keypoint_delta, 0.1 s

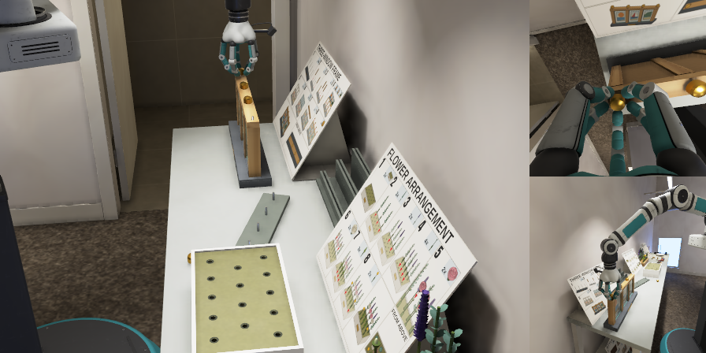R -86 582 1871, 0 100 -1, -85 -1 -53, 30, tips 0 -23 147, 22 -7 146, 14 18 147, -14 18 146, -22 -7 146. Base. Camera 784, -1 45 89, 100 2 0

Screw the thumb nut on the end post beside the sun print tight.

R500501499494499504507499501t500500500i501501500m500500500r500500500l501501500 B500500500
